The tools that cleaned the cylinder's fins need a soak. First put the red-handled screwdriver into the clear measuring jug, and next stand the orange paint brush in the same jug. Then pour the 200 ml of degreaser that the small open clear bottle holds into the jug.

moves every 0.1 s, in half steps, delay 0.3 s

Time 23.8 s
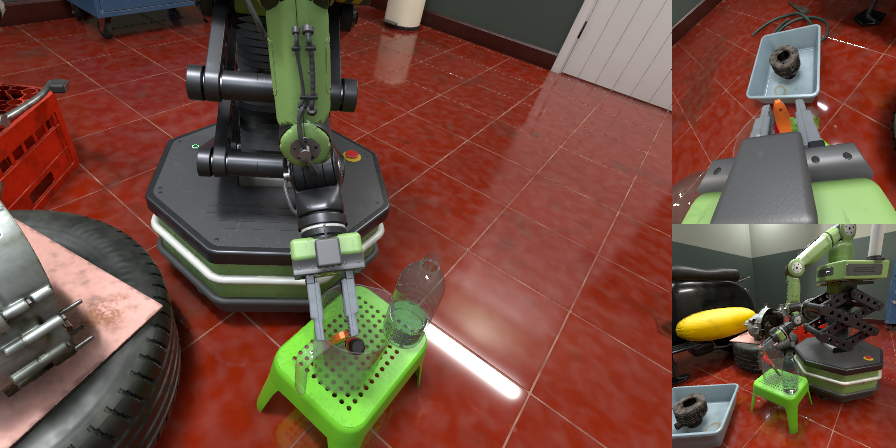C542 R513615322519553417402514486033e491520372

R504442528502490504500
R514450532506480508518
R521468530508472512500
R525484526509470514511
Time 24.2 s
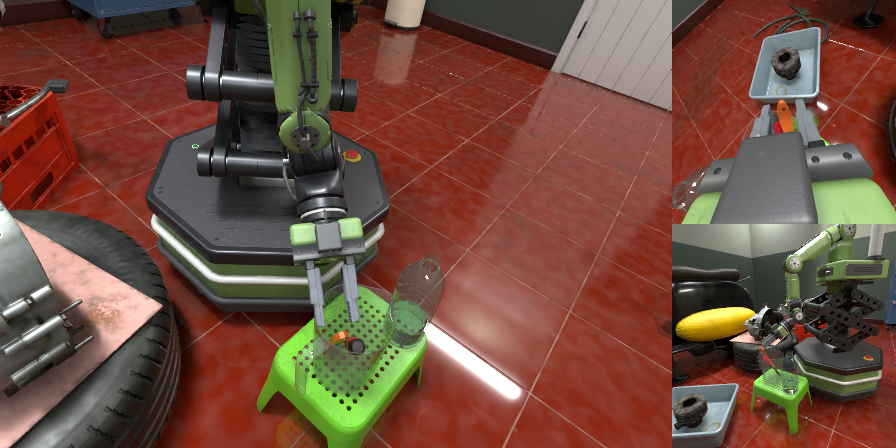C542 R513609325520553418402513485033e491515369

R528492523509468514500
R526492522509468514510
R526494522509468514500
R526494522509468514509
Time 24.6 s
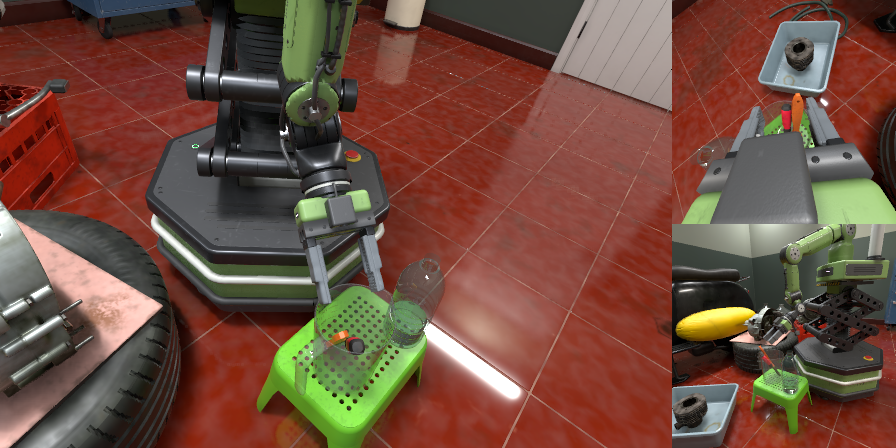C542 R518603331530560426406506466061e500505366

R526494524512468514500
R526494524510468515506
R526496524509468514500
R527498527509468514503
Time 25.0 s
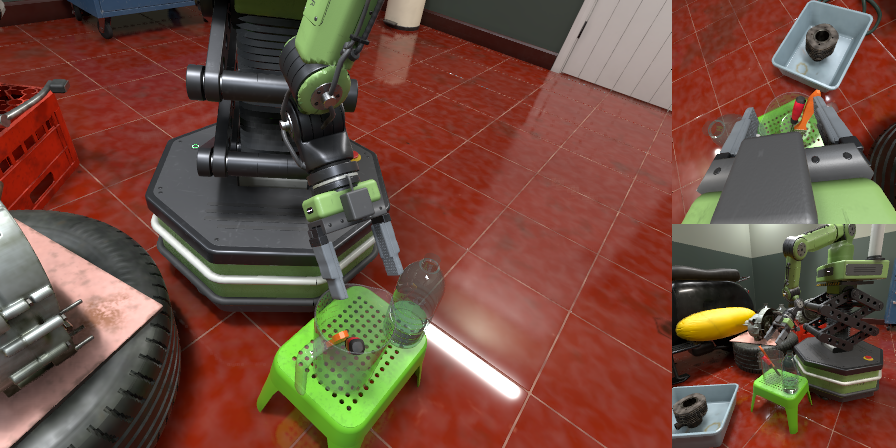C542 R523603336540569439416500445080e512501369

R527498527510468512500
R528498526510468512500
R528500526509468514500
R527500527509468514500
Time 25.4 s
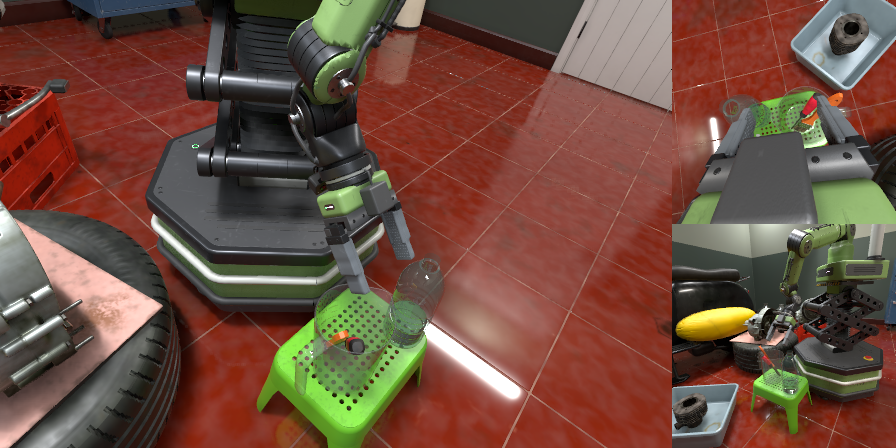C542 R529602341545577454432496427089e520498372

R528500529509468514500
R528502529509468514500
R527502527510468515500e526496519
R524502527510470512500e523500519
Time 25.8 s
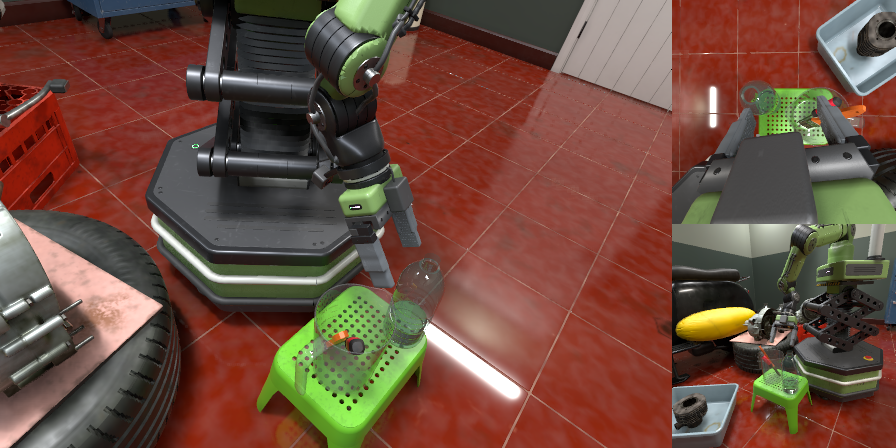C542 R535603347545584471451496413089e526496375

R519500523507478510500e518498513
R513500515505484507500e512496508
R509498508e506500505
R503498503501496501500
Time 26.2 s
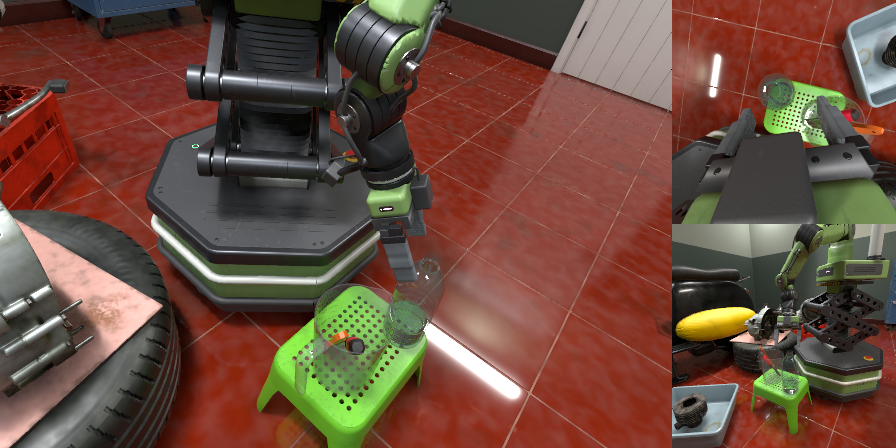C542 R541604352542590487472499404089e531495378

hold
hold
R499496501
hold
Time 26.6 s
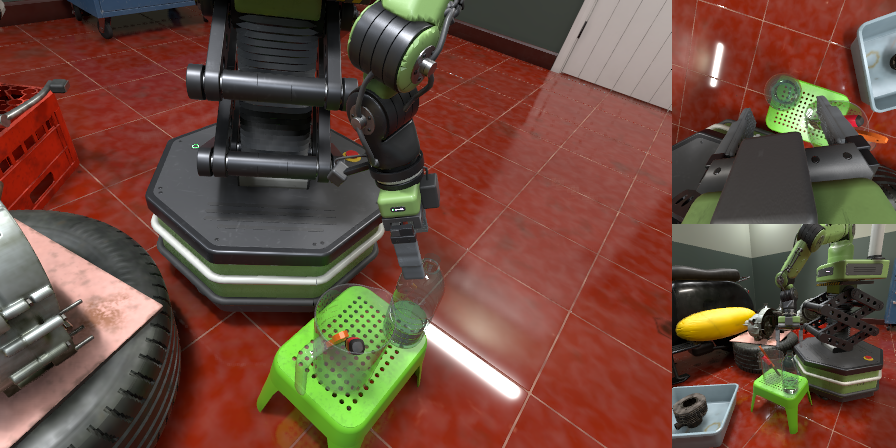C542 R542604354540591491478500403089e532495380

R500500500
R506520500498502493500
R514544499495504485500
R520560499493506478500
R523566499493506475500
R523566496495506482500
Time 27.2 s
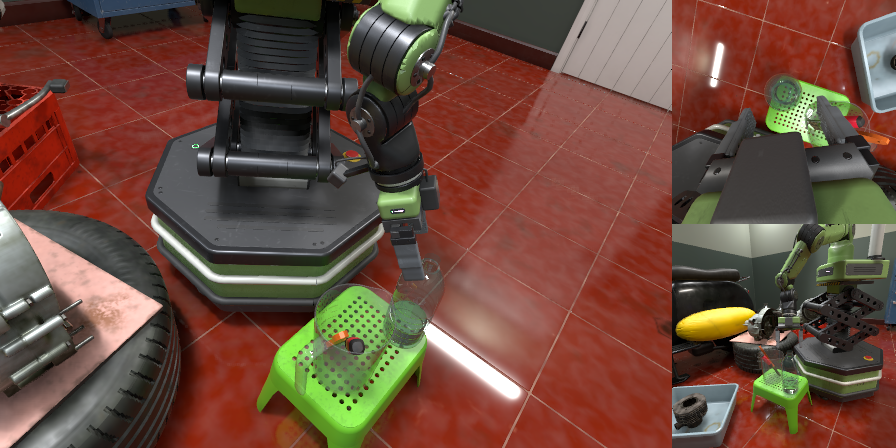C542 R543606354541591490477500403089e531497380

R523560496497504489500
R520544496
R514528497e469530501
R508512497e479512494
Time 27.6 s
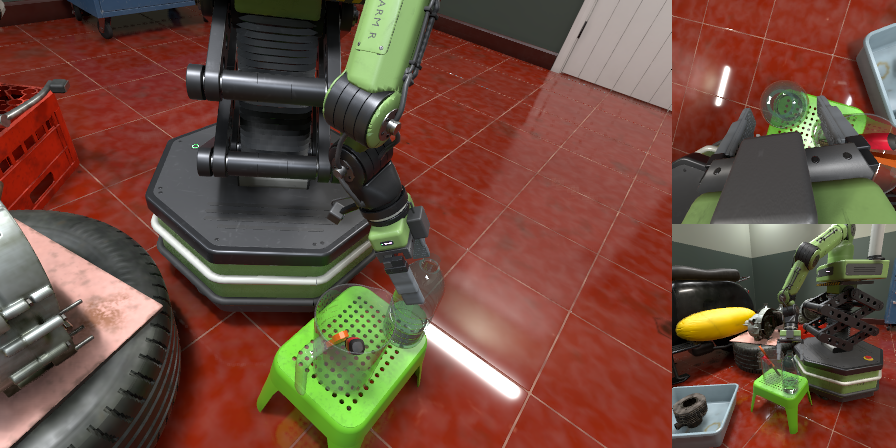C542 R547620353554583485473500404089e521512380

hold
hold
R499496499500500500493
hold
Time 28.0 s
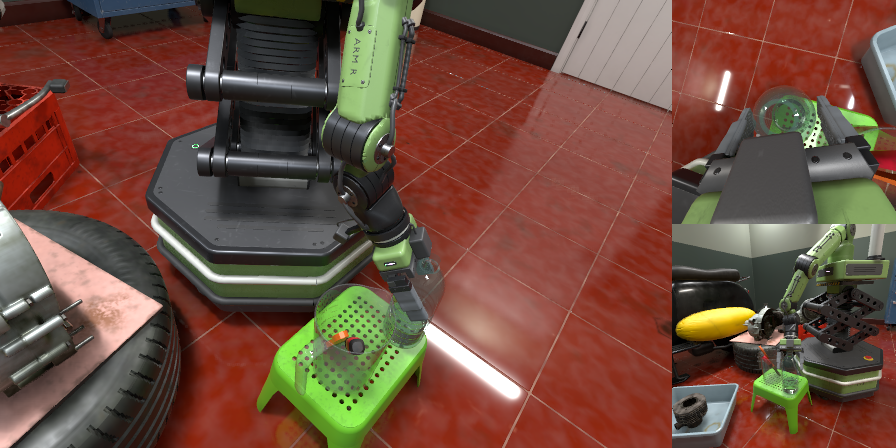C542 R551627353555582484473500404089e515519381

hold
R499498501500500500493
hold
R499498501499500499493
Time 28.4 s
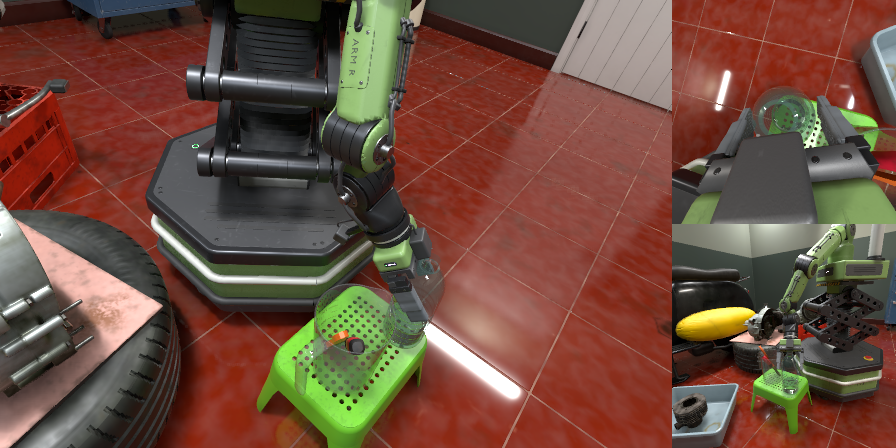C542 R551627352555582485473500404084e515519380

R500496500
R500496500500500500493
hold
R499498501500500500493
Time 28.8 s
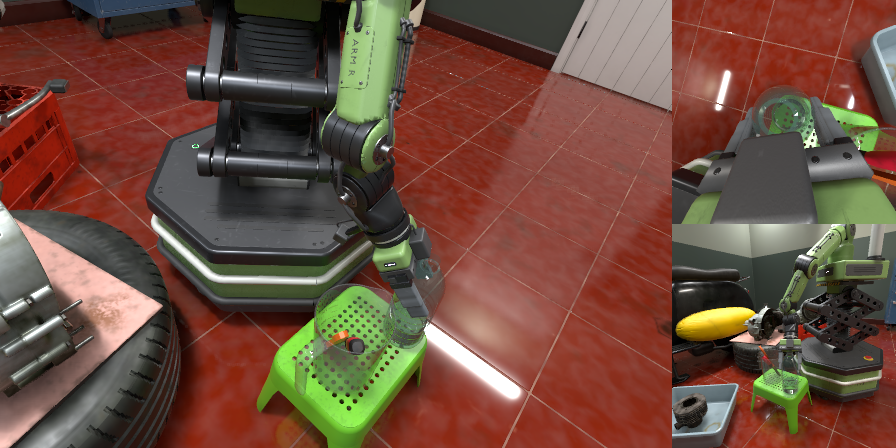C542 R551627353555582484473500404072e515519380

hold
hold
R500498500500500500493
hold
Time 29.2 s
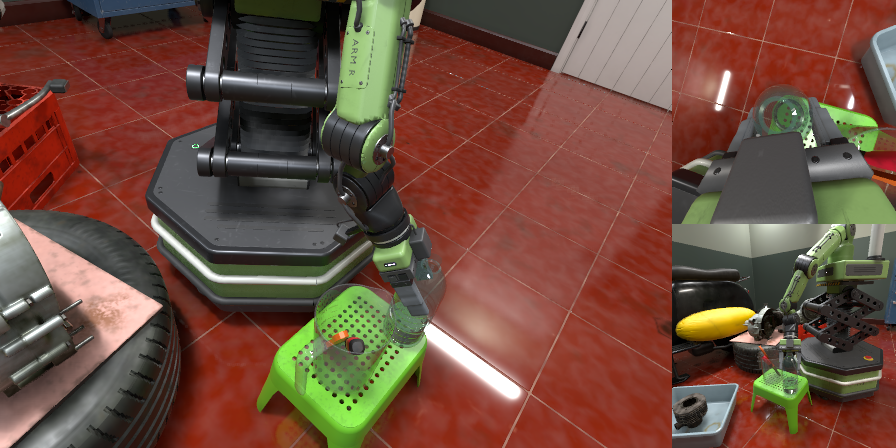C542 R551627352555582484473500404066e515519380

hold
R500474500501502499500
R500454500504506496493
R503456494510516490504
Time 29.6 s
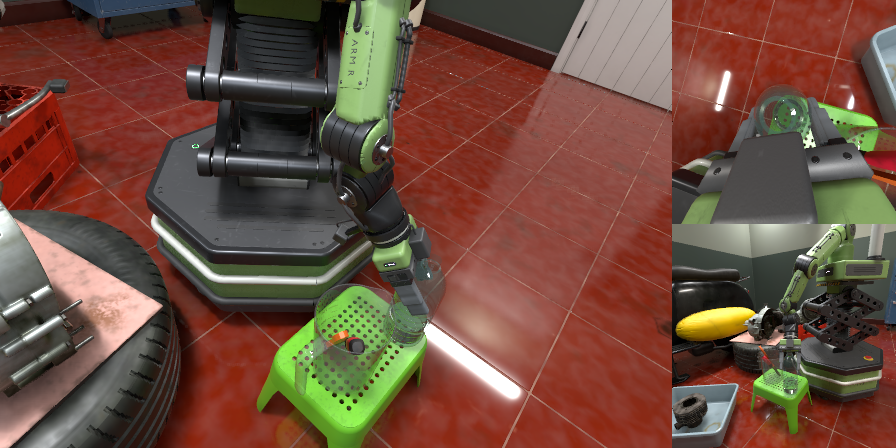C542 R551627352555582484473500404064e515519380

R500472492516524485500
R500478489519528485500
R501478487521528484500
R501480490519528482500
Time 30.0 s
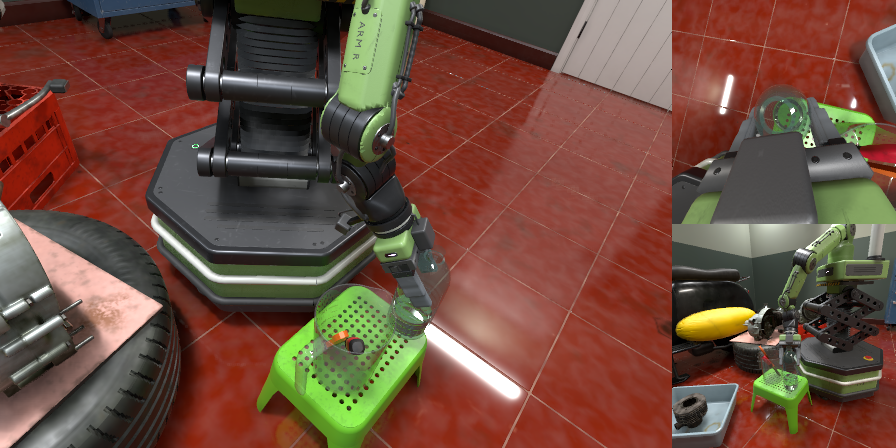C542 R551621352557581484467505406063e517514378

R501482490519528482500
R500482489518530484500
R500482489518530484500
R500480489519528482500
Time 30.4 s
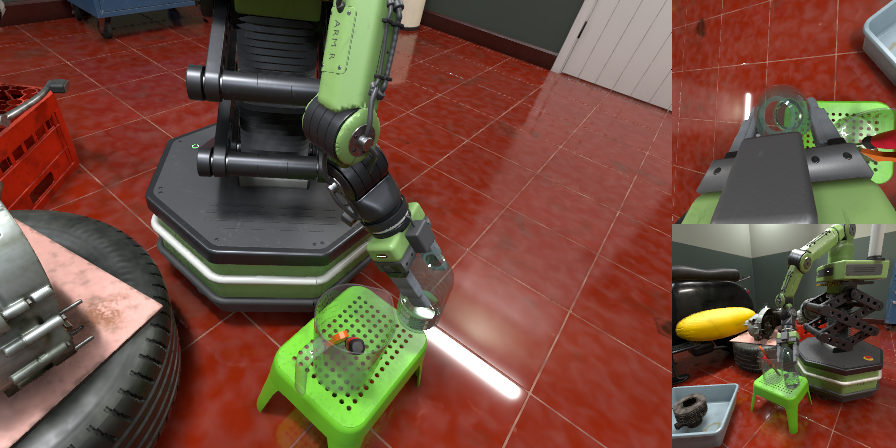C542 R551617350563576483451523416063e511513374

R500480489519528482500
R500482489519528482500
R500482489521528484500
R500482489521528484500
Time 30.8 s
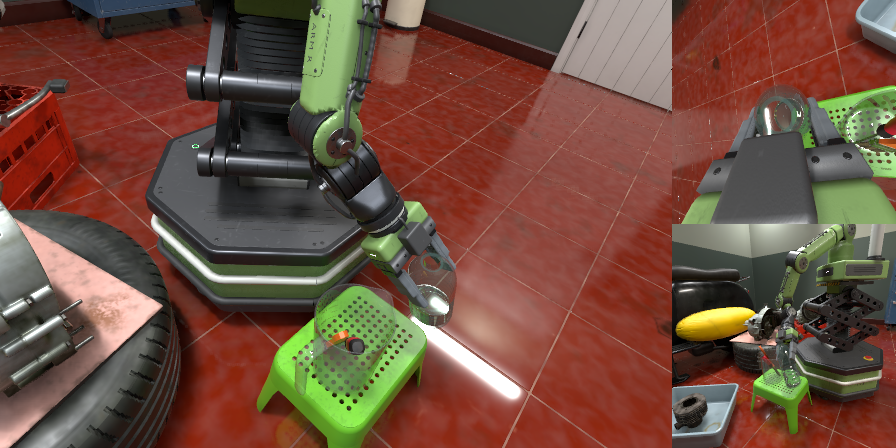C542 R551614347568571480438540432063e505513372

R500482489519528482500
R498484487519528482500
R498484487519528482500
R498486487519528482500
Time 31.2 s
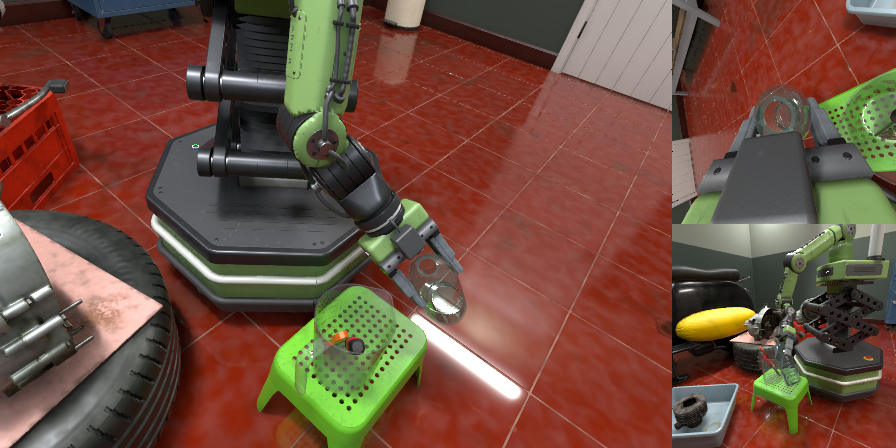C542 R551611344571566475432556453063e500513370

R498488487519528482500
R498490487519528482500
R498490487519528482500
R498492487519528482500
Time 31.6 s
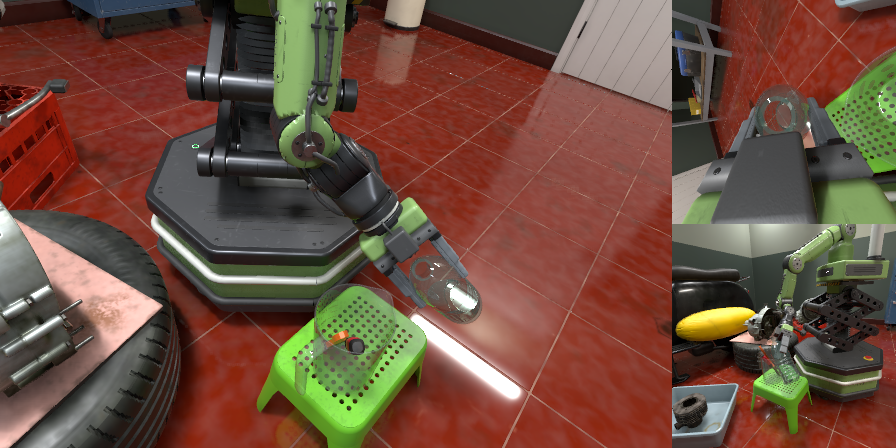C542 R551609342573561469432570477063e495514370

R498494487521528484500e492508503
R497498486521528484500
R497498486519528482500
R497500486519530482500
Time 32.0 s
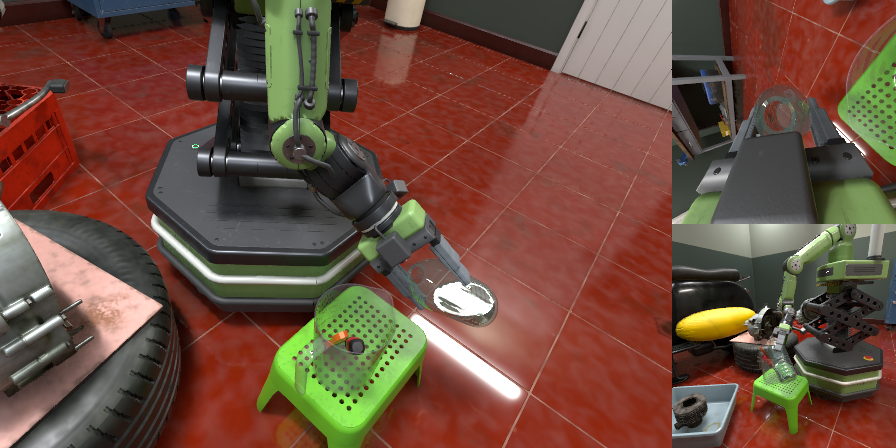C542 R551608339573557462439579501063e491516370

R497502486518528484500
R497502486518528484500e507510507
R497502486519528482500e527504506
R498502487519528482500e536500506
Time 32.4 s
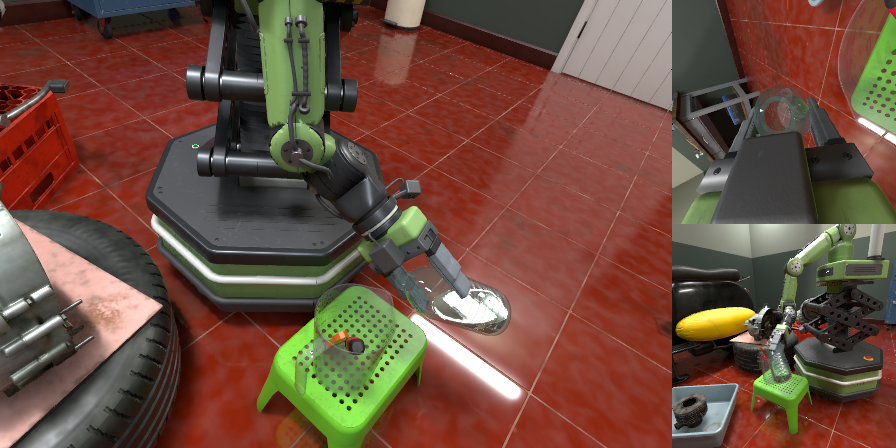C542 R551608336571555455451584525063e489519371

R497504486519528482500e529500507
R497504486519528482500e526500507
R497504486521528484500e523498505
R497502486519528482500e519498504
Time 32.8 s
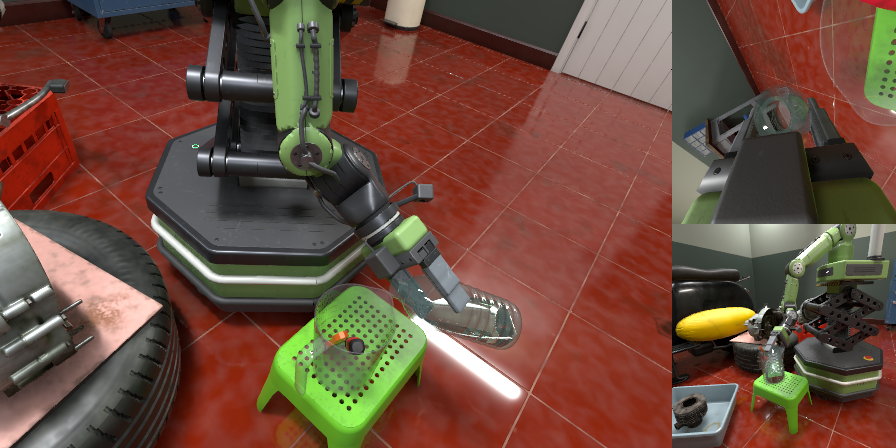C542 R550610332567553448468584545063e493520373

R497502486519528482500e516500504
R495502490516524485500e511500502
R498500493510516490500e507500504
R497498497505508494500
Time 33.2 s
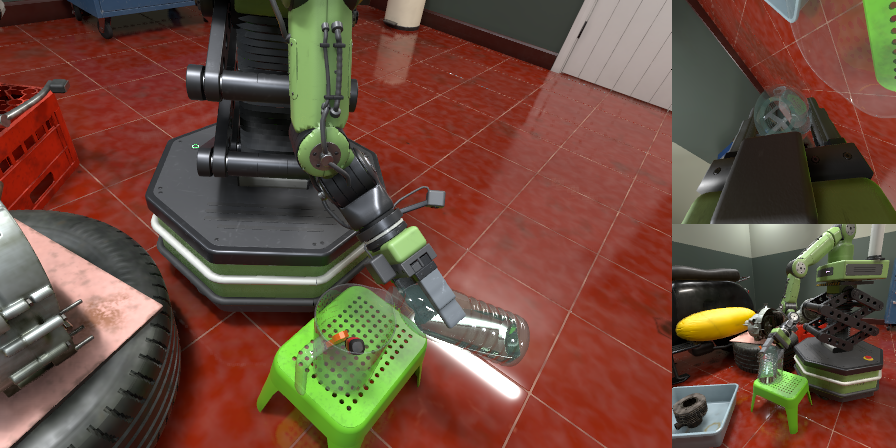C542 R550611329562554442489578561063e498520374

hold
hold
R500496503499500499500
hold
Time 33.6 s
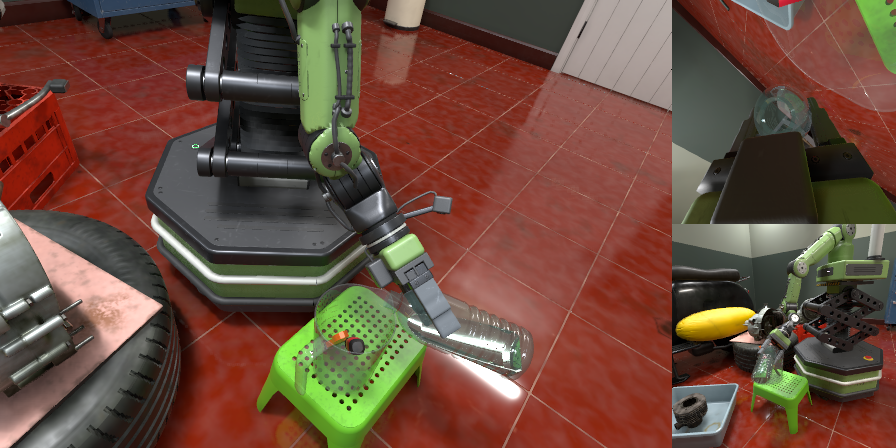C542 R549612327558554440503573568063e500520374

R500496500
hold
hold
R496496496505512491500e501500501
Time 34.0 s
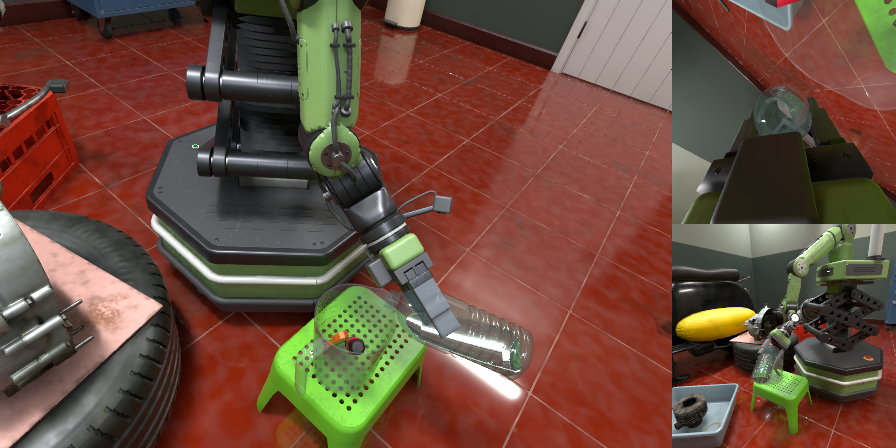C542 R549612328558554439503573568063e500520374

R491494492509524484500
R490494488511528483500e504500501
R488494486512528481500e504500501
R490494485512528481500e503500500
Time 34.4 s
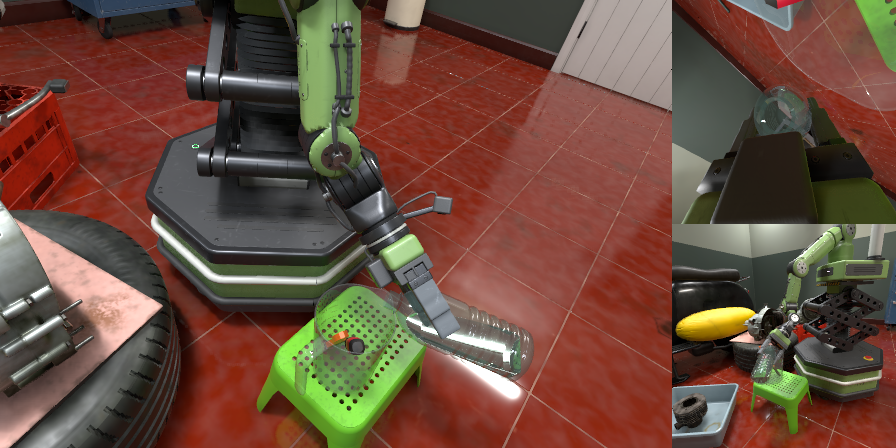C542 R549612327557554438507572569063e500520374

R488496486512528481500e499500499
R490494488511528483500e499500499
R490494488511528483500e497500500
R490494488511528483500e497500500
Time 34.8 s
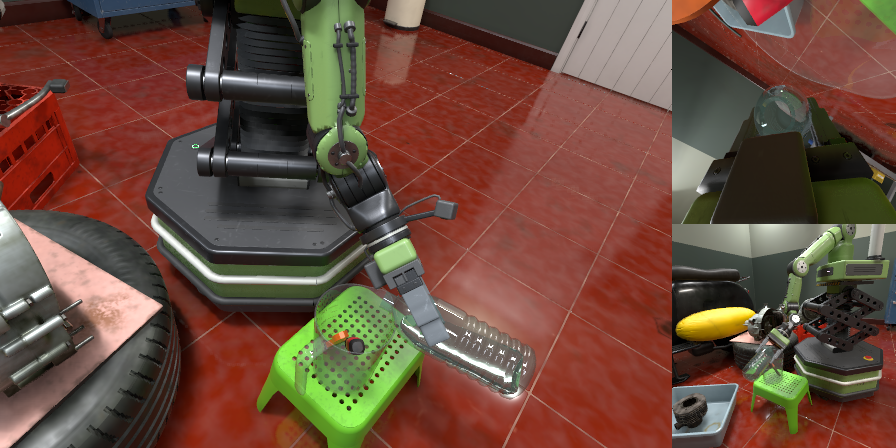C542 R547612324551553432530563572063e500520374

R488496489511526483500e497500500
R490492490508522483500e499500499
R493490493502518486500
R496488496498512490500
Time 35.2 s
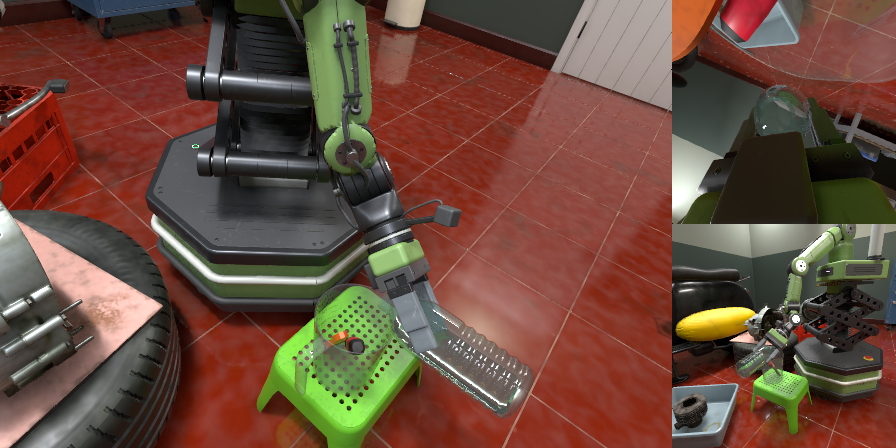C542 R545612321542553427552552568063e499520374

R496486499494506492500e507500501
R496484499493502493500e510498501
R499484499493502493500e509500502
R499482499491504492500e507502504
